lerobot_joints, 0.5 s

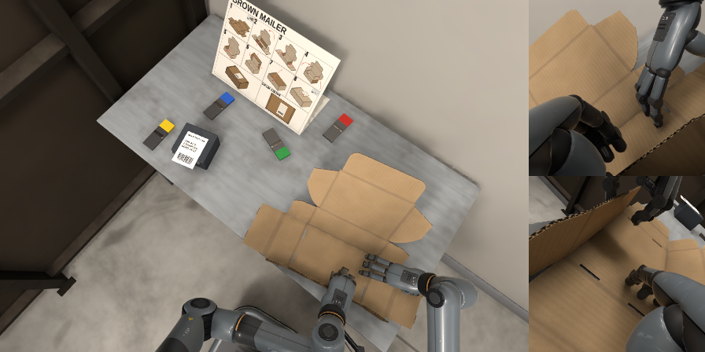R joints 28 36 -22 91 75 -87 -64, 550 -184 806, 2 -4 -100, -6 100 -4, 96, tips 17 -37 107, 32 130 106, 6 126 109, -21 131 104. L joints 21 13 -62 116 -20 -97 67, 453 -45 873, 17 1 -99, -98 -4 -17, 32, tips 17 -22 123, 26 -70 124, 6 -70 124, -13 -40 67. Torso joints 629. Base. Camera 360 163 1827, 28 14 -95, 49 -87 1
{"right_j1.pos": 28.0, "right_j2.pos": 36.2, "right_j3.pos": -21.9, "right_j4.pos": 91.2, "right_j5.pos": 75.5, "right_j6.pos": -87.5, "right_j7.pos": -63.6, "right_grip.pos": 100, "right_thumb_x.pos": 17.0, "right_thumb_y.pos": -36.6, "right_thumb_z.pos": 106.7, "right_index_x.pos": 31.9, "right_index_y.pos": 130.1, "right_index_z.pos": 105.9, "right_middle_x.pos": 5.6, "right_middle_y.pos": 126.4, "right_middle_z.pos": 108.7, "right_ring_x.pos": -20.5, "right_ring_y.pos": 130.7, "right_ring_z.pos": 103.6, "left_j1.pos": 20.7, "left_j2.pos": 12.9, "left_j3.pos": -62.2, "left_j4.pos": 115.6, "left_j5.pos": -20.4, "left_j6.pos": -96.8, "left_j7.pos": 67.2, "left_grip.pos": 33, "left_thumb_x.pos": 16.6, "left_thumb_y.pos": -21.7, "left_thumb_z.pos": 123.3, "left_index_x.pos": 25.7, "left_index_y.pos": -70.3, "left_index_z.pos": 124.4, "left_middle_x.pos": 5.6, "left_middle_y.pos": -69.9, "left_middle_z.pos": 124.3, "left_ring_x.pos": -13.1, "left_ring_y.pos": -40.5, "left_ring_z.pos": 67.1, "t1.pos": 629.2, "forward.pos": 0.0, "left.pos": 0.0, "turn_left.pos": 0.0}

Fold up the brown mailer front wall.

{"right_j1.pos": 28.6, "right_j2.pos": 35.6, "right_j3.pos": -23.8, "right_j4.pos": 89.5, "right_j5.pos": 73.4, "right_j6.pos": -86.9, "right_j7.pos": -63.0, "right_grip.pos": 100, "right_thumb_x.pos": 17.5, "right_thumb_y.pos": -36.9, "right_thumb_z.pos": 106.4, "right_index_x.pos": 31.8, "right_index_y.pos": 130.1, "right_index_z.pos": 106.0, "right_middle_x.pos": 5.6, "right_middle_y.pos": 126.3, "right_middle_z.pos": 111.6, "right_ring_x.pos": -20.8, "right_ring_y.pos": 131.0, "right_ring_z.pos": 103.8, "left_j1.pos": 23.7, "left_j2.pos": 13.4, "left_j3.pos": -59.0, "left_j4.pos": 107.8, "left_j5.pos": -18.5, "left_j6.pos": -89.2, "left_j7.pos": 67.5, "left_grip.pos": 19, "left_thumb_x.pos": 17.3, "left_thumb_y.pos": -24.9, "left_thumb_z.pos": 123.5, "left_index_x.pos": 25.3, "left_index_y.pos": -70.6, "left_index_z.pos": 124.2, "left_middle_x.pos": 5.6, "left_middle_y.pos": -70.0, "left_middle_z.pos": 124.3, "left_ring_x.pos": -13.2, "left_ring_y.pos": -40.4, "left_ring_z.pos": 67.2, "t1.pos": 628.5, "forward.pos": 0.0, "left.pos": 0.0, "turn_left.pos": 0.0}
